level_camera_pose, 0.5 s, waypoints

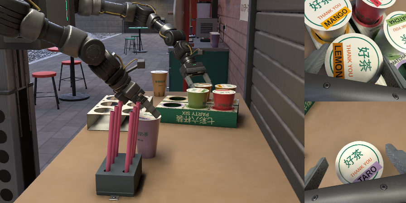R -15 312 1155, 62 73 29, 43 0 -90, 110. L 224 339 1641, 40 72 -56, -82 0 -58, 93. Base. Camera 469, 0 24 97, 100 0 0
R496578539562573529543500410110 L556585660540572444418500442093 B500500500

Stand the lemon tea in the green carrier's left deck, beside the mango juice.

R496585539 L556584660540573444418500442088
